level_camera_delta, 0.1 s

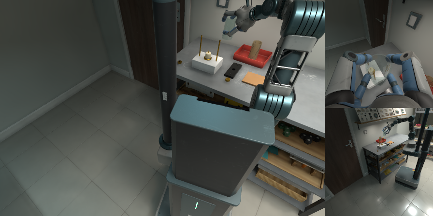R 334 410 984, -36 53 76, 80 60 -3, 65, tips 0 -37 157, 38 0 156, 0 47 158, -47 0 157. Base. Camera 1564, -4 73 69, 100 5 0

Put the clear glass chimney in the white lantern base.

R456501528500487501485t500505499i494503498m500486497r513502497 B500500500
